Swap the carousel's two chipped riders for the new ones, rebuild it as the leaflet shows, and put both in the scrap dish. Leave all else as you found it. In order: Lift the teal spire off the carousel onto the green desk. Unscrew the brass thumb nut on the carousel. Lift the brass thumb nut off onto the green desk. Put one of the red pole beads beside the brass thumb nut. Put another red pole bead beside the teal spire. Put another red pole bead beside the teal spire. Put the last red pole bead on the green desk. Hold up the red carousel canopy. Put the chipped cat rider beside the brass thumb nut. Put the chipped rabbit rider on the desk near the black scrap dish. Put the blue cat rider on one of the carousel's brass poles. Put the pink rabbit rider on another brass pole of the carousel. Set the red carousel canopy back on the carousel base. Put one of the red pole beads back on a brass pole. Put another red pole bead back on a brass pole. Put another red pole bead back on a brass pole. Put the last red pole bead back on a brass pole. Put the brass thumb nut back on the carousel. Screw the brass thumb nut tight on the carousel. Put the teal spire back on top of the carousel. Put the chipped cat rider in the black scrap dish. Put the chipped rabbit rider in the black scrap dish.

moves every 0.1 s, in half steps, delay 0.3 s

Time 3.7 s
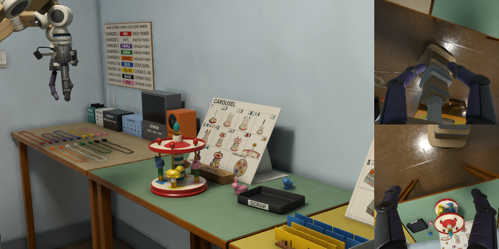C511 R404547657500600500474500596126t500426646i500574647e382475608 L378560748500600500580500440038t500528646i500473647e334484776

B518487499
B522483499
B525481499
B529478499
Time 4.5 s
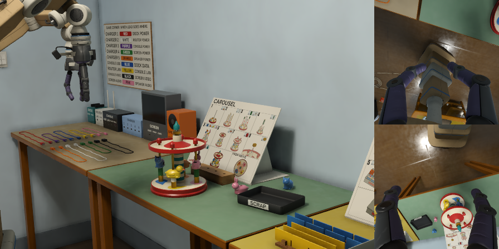C511 R421547650500600500474500597126t500426646i500574647e399475601 L396560741500600500580500439038t500528646i500473647e352484769

B541470499
B542468499
B543467499
B544467499
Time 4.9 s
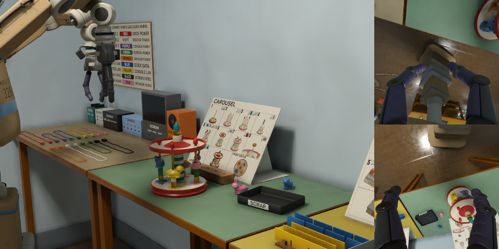C511 R441547642500600500474500597126t500426646i500574647e418475593 L416560733500600500579500439038t500528646i500473647e371484761

B544468499
B543468499
B541469499
B539470499
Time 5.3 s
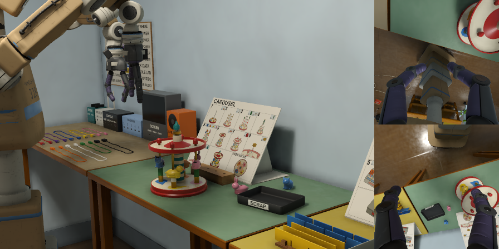C511 R463547633500600500474500597126t500426646i500574647e440475584 L438560724500600500579500439038t500528646i500473647e394484752

B538471499
B537473499
B534475499
B530477499
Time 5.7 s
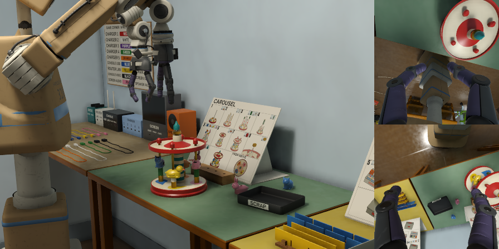C511 R486547623500600500475500597126t500426646i500574647e466475573 L462560714500600500579500439038t500528646i500473647e420484742

B527479499
B523483499
B520486500
B517488500
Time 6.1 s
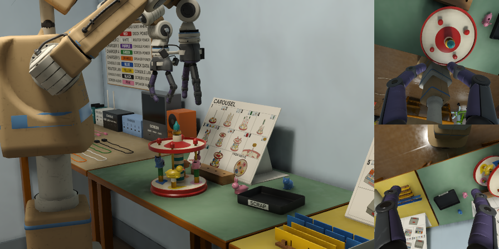C511 R502547617500600500475500597126t500426646i500574647e478475568 L477561708499600500579500439038t500528646i500473647e433484737

B512491500
B507494500
hold
hold
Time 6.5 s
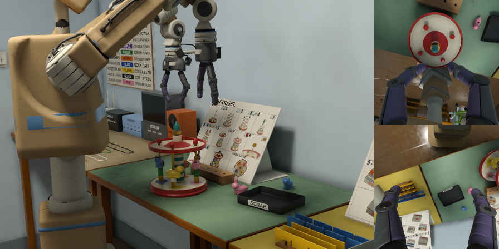C511 R512547612500600500475500597126t500426646i500574647e489475563 L488560703500600500579500438038t500528646i500473647e443484732

hold
hold
hold
hold
